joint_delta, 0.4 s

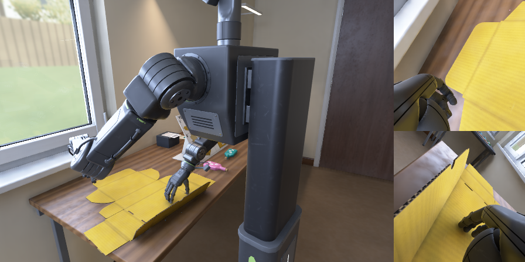R joints 43 39 -102 109 31 -30 4, 294 -26 13, 6 1 -100, 11 99 2, 78, tips 12 -5 104, 18 85 105, 6 85 105, -11 86 102, -23 84 88. L joints 40 21 -39 60 44 -65 -7, 590 182 64, -26 6 -96, -87 43 26, 28, tips 12 -9 91, 14 -64 90, 5 -37 62, -8 -33 56, -18 -33 50. Torso joints 811. Base. Camera -310 551 552, 63 -72 -29, -76 -65 -1

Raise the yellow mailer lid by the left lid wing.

R506484486480515486493485t499503501i500500500m502492503r500500500l500501500 L536461510379525562417502i499495502m501500500r500500499l501500500 T499 B500500500
